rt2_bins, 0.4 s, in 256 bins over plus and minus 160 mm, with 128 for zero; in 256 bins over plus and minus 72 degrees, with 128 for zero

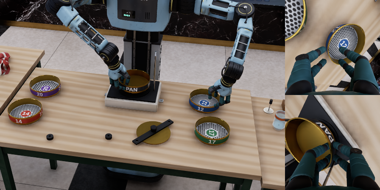R 348 -22 110, -26 22 -94, 73 -59 -34, 0, tips 19 -6 130, 19 7 130, -19 7 130, -19 -6 130. L 329 433 79, -27 -22 -94, -72 -61 34, 31, tips 19 23 131, 19 -24 131, -19 -24 131, -19 24 131. Base. Camera 1833 307 1145, -80 -12 -58, -17 98 3

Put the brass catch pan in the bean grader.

0 129 127 120 128 128 128 255 128 128 128 128 128 128 128 128 128 128 128 128 128 128 128 128 128 128 185 128 128 128 128 128 128 128 128 128 128 128 128 128 128 128
